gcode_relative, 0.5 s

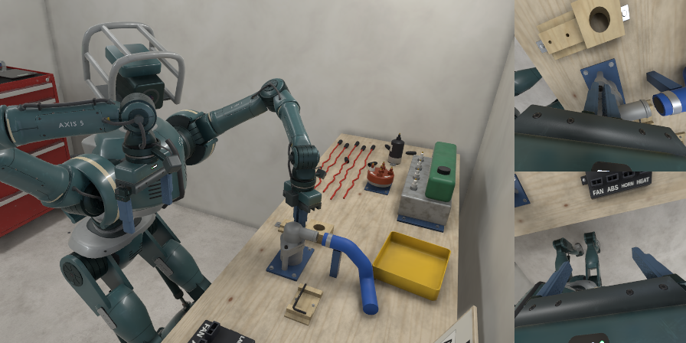R 270 -265 1060, 0 0 -100, 0 -100 0, 110. L 482 104 873, 1 0 -100, 84 -54 1, 9. Base. Camera 735 -789 1480, -36 83 -43, 91 41 3

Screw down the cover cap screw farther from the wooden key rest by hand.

T2 G91 G1 X-0.1 Y0.0 Z-0.3 A0.5 B0.5 C-61.4 S0.0
